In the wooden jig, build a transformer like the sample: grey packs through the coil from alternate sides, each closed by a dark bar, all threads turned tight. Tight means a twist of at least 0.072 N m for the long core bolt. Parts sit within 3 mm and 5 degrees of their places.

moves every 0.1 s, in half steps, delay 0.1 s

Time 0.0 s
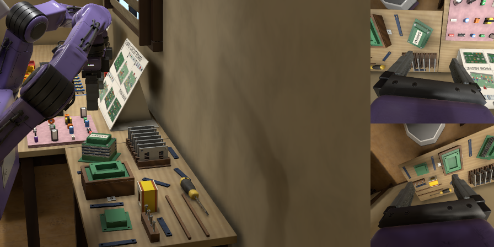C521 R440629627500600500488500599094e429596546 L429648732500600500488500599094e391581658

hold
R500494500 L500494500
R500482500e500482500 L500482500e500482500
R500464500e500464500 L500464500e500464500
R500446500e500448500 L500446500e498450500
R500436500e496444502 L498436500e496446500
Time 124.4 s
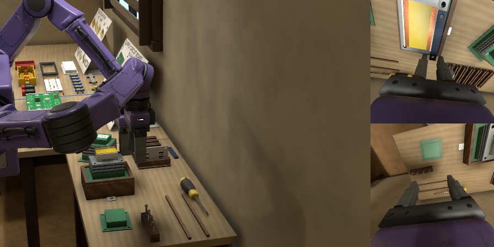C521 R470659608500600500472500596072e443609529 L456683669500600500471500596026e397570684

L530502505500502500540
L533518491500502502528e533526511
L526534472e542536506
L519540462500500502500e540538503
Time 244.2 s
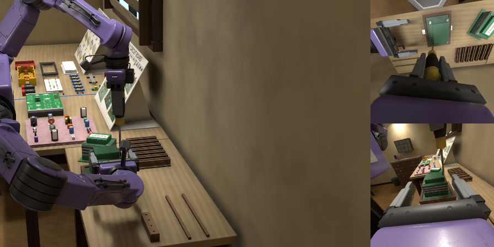C521 R450669633473500596596500527094e429633513 L454643650501600502522498598033e392568703

L494512499496618504500
L496512500496584504500
hold
hold
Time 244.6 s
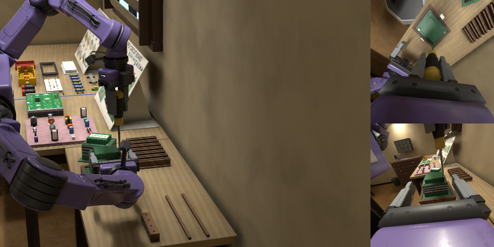C521 R450669633473500596596500527094e429633513 L453644651501600501568499573033e396572709

hold
hold
L498502498
L500496498498496502500
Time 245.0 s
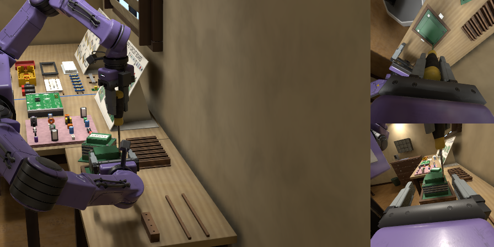C521 R450669633473500596596500527094e429633513 L453644650501600501569499573033e396572709

L504494496498456502500
L510494495498412502500
L512496495498380500500e474468448
L512496497500368500500e471468443
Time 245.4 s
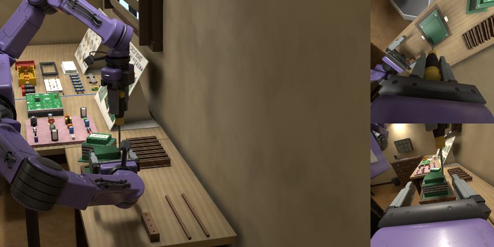C521 R450669633472500596596500528094e429633513 L455643650499600500533500594033e393569703

L508498501500366500500e469472443
L506498504500366500500e467472439
L506502504500366498500
L504504504500372498500
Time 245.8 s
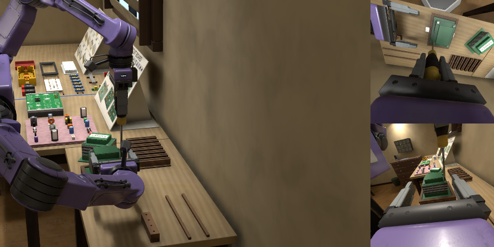C521 R450669633472500596596500528094e429633513 L456643650500600500453500588033e388564693

L502510504502410500500
L502512502500454500500
L500512502
L500512502500502500500
